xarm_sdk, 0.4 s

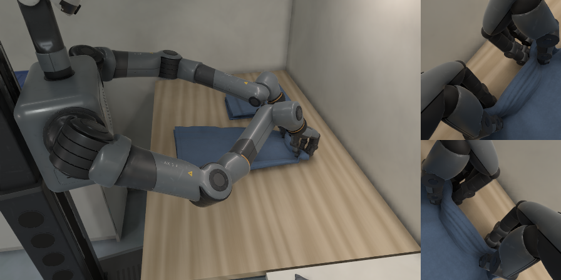R 723 -32 19, -3 -1 -100, 97 23 -3, 4, tips 17 31 124, 24 52 125, 6 52 125, -13 48 122. L 735 71 19, -3 1 -100, -89 46 3, 4, tips 16 -29 124, 24 -50 125, 6 -49 125, -13 -48 121. Base. Camera 185 -772 705, 23 78 -58, 95 -31 -4
right.set_servo_cartesian([722.7, -32.4, 18.8, -178.5, 0.0, 103.0])
right.set_gripper_position(35)
right.move_thumb(16.5, 31.4, 123.5)
right.move_index(23.9, 51.9, 125.2)
right.move_middle(5.6, 51.8, 125.0)
right.move_ring(-12.7, 48.4, 121.5)
left.set_servo_cartesian([735.3, 70.9, 18.7, 178.3, 0.0, -117.4])
left.set_gripper_position(36)
left.move_thumb(16.2, -29.3, 123.8)
left.move_index(23.8, -50.5, 124.8)
left.move_middle(5.6, -49.3, 125.3)
left.move_ring(-12.6, -47.9, 121.1)
base.move(0.0, 0.0, 0.0)

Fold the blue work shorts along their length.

right.set_servo_cartesian([723.4, -34.7, 14.8, -178.2, 0.2, 102.9])
right.set_gripper_position(0)
right.move_thumb(20.3, 59.6, 112.6)
right.move_index(21.9, 32.8, 117.2)
right.move_middle(5.6, 40.8, 120.0)
right.move_ring(-12.2, 47.9, 121.3)
left.set_servo_cartesian([736.0, 73.4, 14.9, 178.0, 0.1, -117.4])
left.set_gripper_position(0)
left.move_thumb(20.3, -60.8, 111.8)
left.move_index(22.7, -34.0, 117.7)
left.move_middle(5.6, -39.2, 120.3)
left.move_ring(-12.2, -48.2, 121.3)
